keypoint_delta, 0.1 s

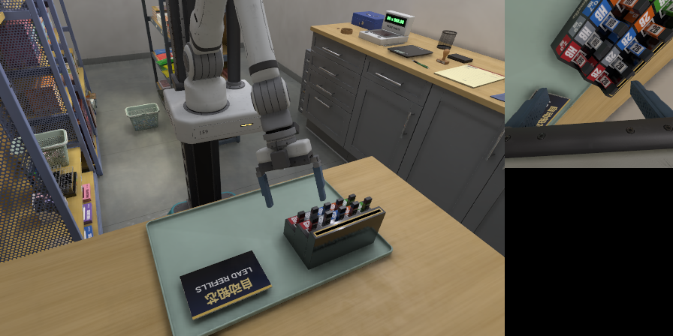R 104 460 494, 27 85 -46, 89 -40 -22, 110. Base. Camera 1460, 1 61 79, 100 -2 0

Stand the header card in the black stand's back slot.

R471492463518513553501509512
